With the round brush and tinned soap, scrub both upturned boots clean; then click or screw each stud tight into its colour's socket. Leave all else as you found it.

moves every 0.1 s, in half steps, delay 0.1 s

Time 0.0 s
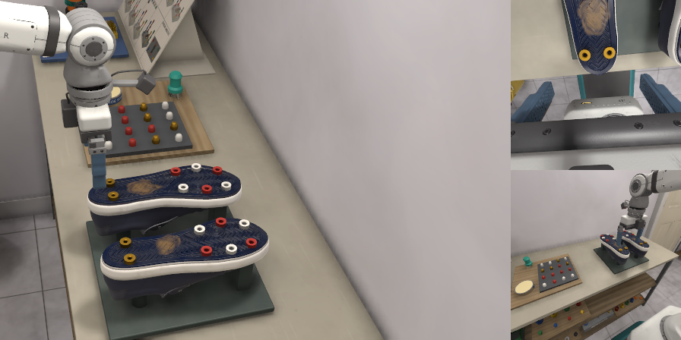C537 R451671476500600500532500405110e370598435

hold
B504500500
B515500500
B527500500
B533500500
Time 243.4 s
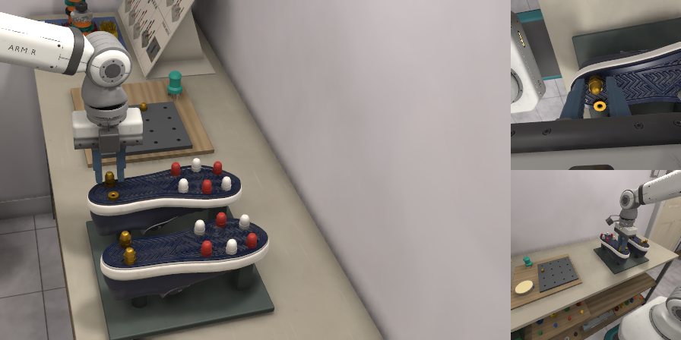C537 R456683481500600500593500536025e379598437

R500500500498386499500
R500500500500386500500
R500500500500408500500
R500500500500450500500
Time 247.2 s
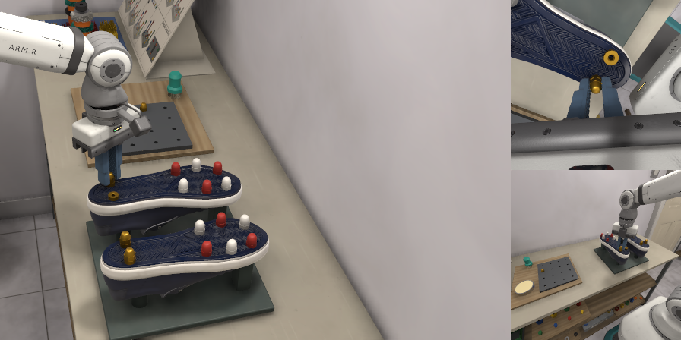C537 R456683481500600500434500425014e379598437

R500500500500542500500
R500500500500538500500
R500500500501538498500
R500500500501542498500
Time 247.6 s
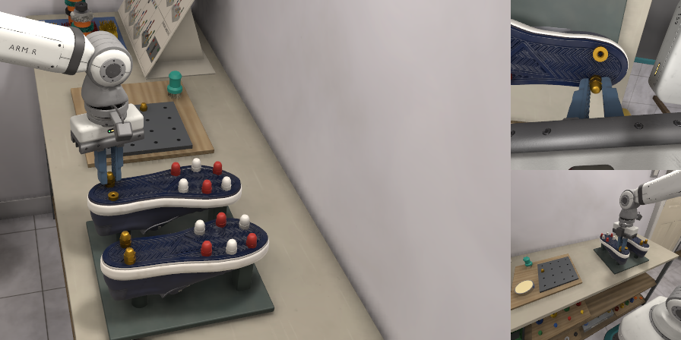C537 R456683481500600500414499449014e379598437

R500500500500568500500
R500500500500596500500
R500500500501612498500
R500500500501610498500
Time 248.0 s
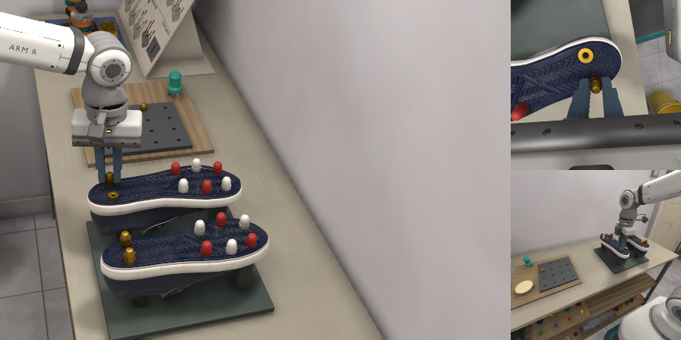C537 R456683481500600500400500499014e379598437

R500500500500586500500
R500500500500558500500
R500500500500542500500
R500500500501538498500
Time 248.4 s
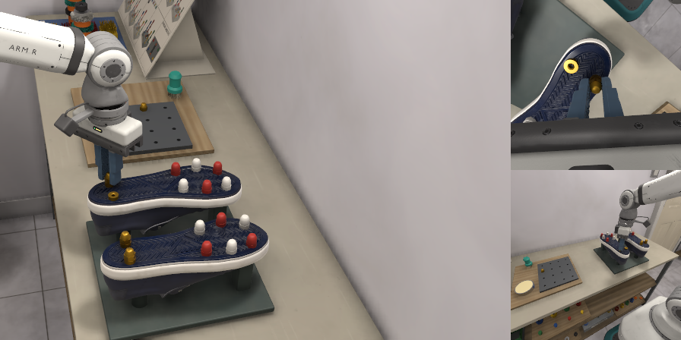C537 R456683481500600500414500551014e379598437

R500500500500538500500
R500500500500534500500
R500500500500522500500
hold
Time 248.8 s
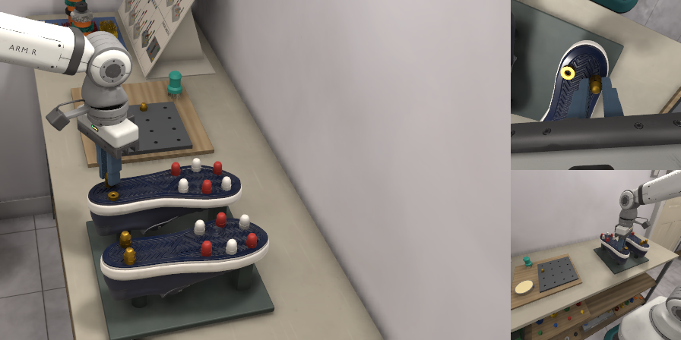C537 R456683481500600500430500571014e379598437

R500500500500502500500
hold
hold
R500500500500500500511
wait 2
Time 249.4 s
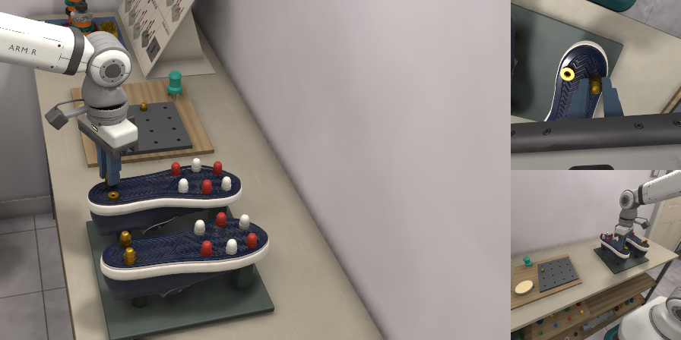C537 R456683481500600500431500572014e379598437

hold
hold
hold
R500500500500476500500
R500500500500432500500
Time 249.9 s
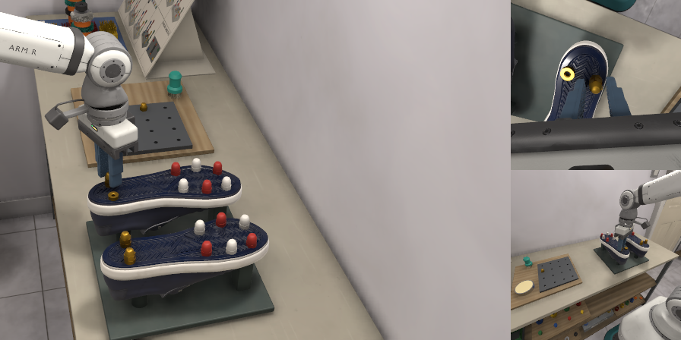C537 R456683481500600500431500572025e379598437

R500500500500398500500
R500500500500386500500
R500500500500386500500
R500500500500386500500
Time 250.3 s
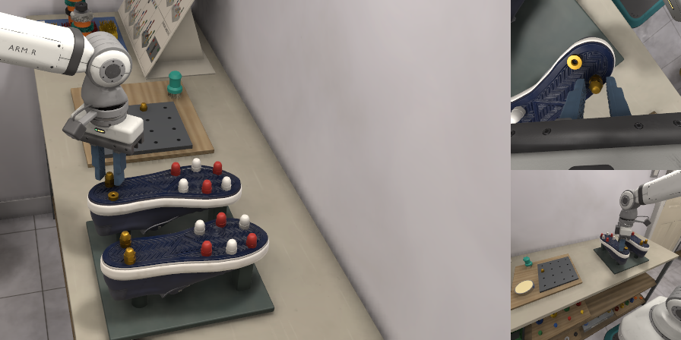C537 R456683481500600500402500521025e379598437

R500498500500384500500
R500498500500384500500
R500500500500384500500
R500500500500386500500
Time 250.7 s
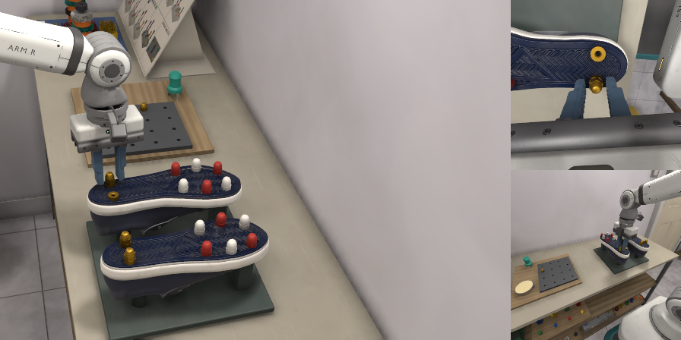C537 R456683481500600500417500444025e379598437

R500500500497386501500
R500500500498384499500
R500500500500384500500
R500500500500384500500
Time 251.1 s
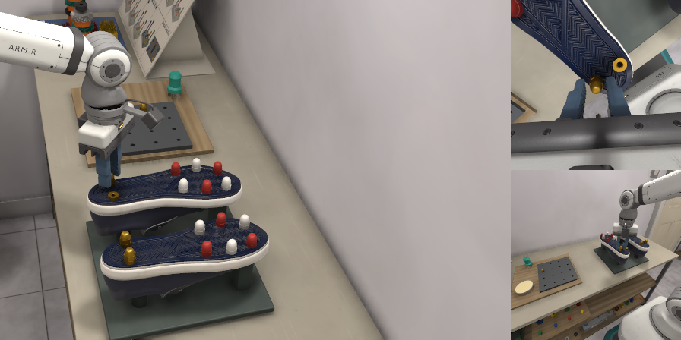C537 R456683481500600500482500402025e379598437

R500500500499384502500
R500500500497384501500
R500500500500386500500
R500500500500386500500
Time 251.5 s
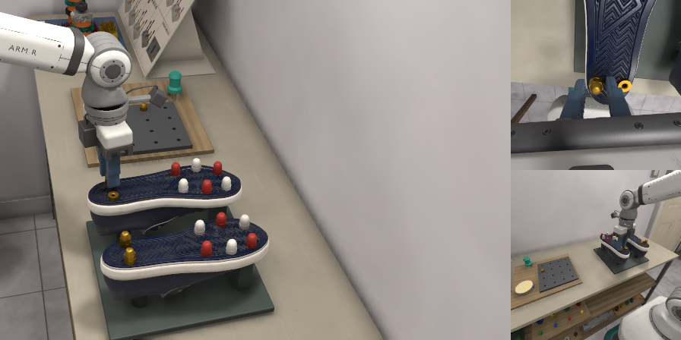C537 R456683481500600500559500419025e379598437

R500500500500384500500
R500498500500384500500
R500498500500384500500
R500500500498386499500
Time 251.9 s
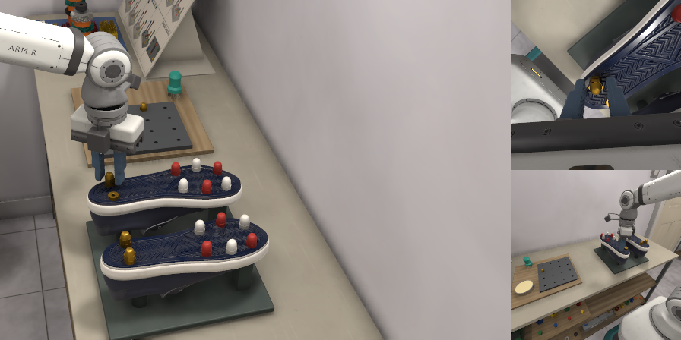C537 R456683481500600500599500486025e379598437

R500500500498384499500
R500500500500384500500
R501500498500384500500
R500500500500386500500
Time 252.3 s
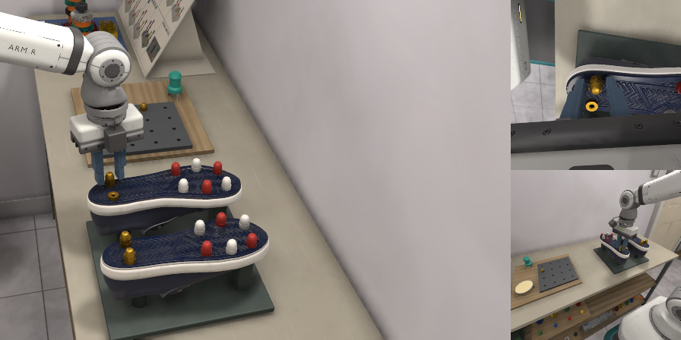C537 R456683481500600500578500562025e379598437

R500500500500410500500
R500500500500452500500
hold
R500500500500498500500
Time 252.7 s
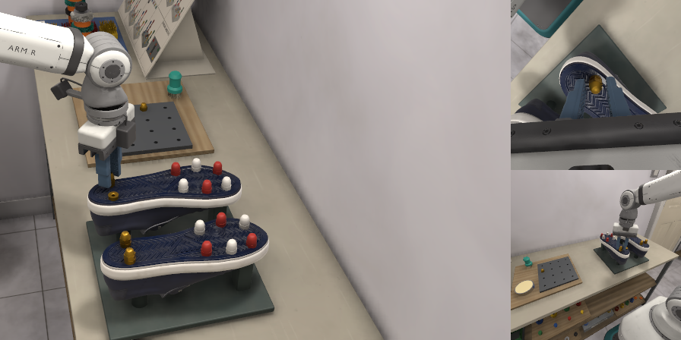C537 R456683481500600500529500596025e379598437

hold
hold
R500498500500500500474
hold
hold
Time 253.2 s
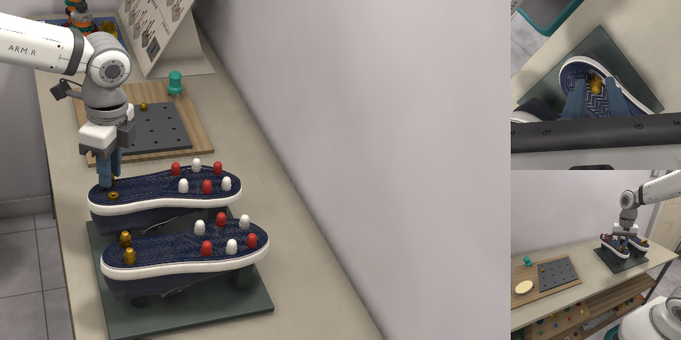C537 R456683481500600500528500596019e379598437

hold
R500500500500508500500
R500500500500546500500
R500500500500588500500
